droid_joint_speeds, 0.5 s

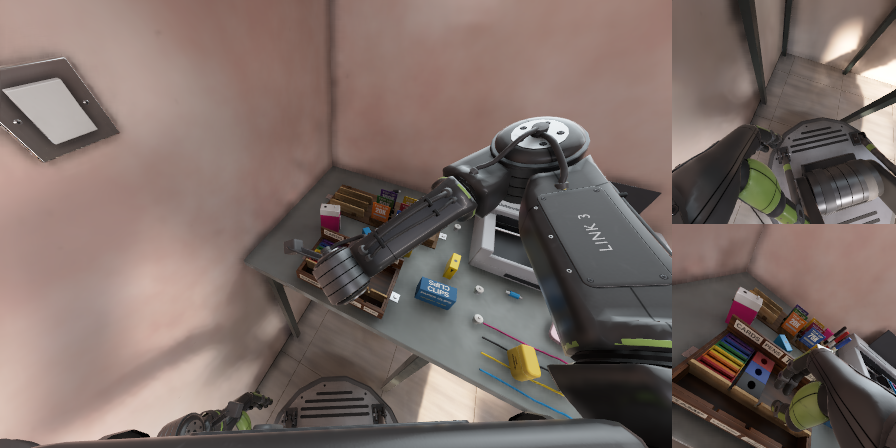R joints 100 12 -114 127 59 -101 147, 373 -56 876, 9 -2 -100, 87 -49 9, 13, tips 15 33 124, 24 61 125, 6 61 125, -10 41 60, -22 39 55. L joints -44 12 5 107 42 -55 7, 109 187 555, -40 -54 -74, -85 -8 52, 96, tips 15 12 123, 21 -106 124, 4 -106 125, -13 -107 122, -28 -104 102. Torso joints 375. Base. Head -2 48. Camera 98 -1 1343, 67 -2 -74, -3 -100 0

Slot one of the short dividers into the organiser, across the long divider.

[0.11, 0.19, 0.04, -0.56, 0.04, 0.37, -0.70, 0.86, 0.000, 0.000, 0.000, 0.000, 0.000, 0.000, 0.000, 0.000, 0.000, 0.000, -0.002, 0.009, 0.001, 0.001, 0.007, 0.00, 0.00, 0.00, -0.01, 0.00, 0.00, 0.00, 0.00, 0.000, 0.000, 0.000, 0.000, 0.000, 0.000, 0.000, 0.000, 0.000, 0.000, 0.000, 0.000, 0.000, 0.000, 0.000, 0.001, 0.000, 0.000, 0.000, 0.00, 0.00]
